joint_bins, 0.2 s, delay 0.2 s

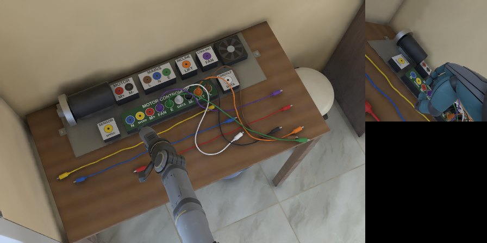R joints -5 21 -9 106 47 10 -51, 589 -7 124, 18 -2 -98, 98 7 18, 11, tips 14 23 90, 15 56 91, 5 37 62. Torso joints 492. Base. Camera 153 65 1424, 32 -14 -94, -41 -91 -1

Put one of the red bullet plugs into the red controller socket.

145 139 138 128 159 146 108 35 128 128 128 128 128 128 128 128 128 128 128 128 128
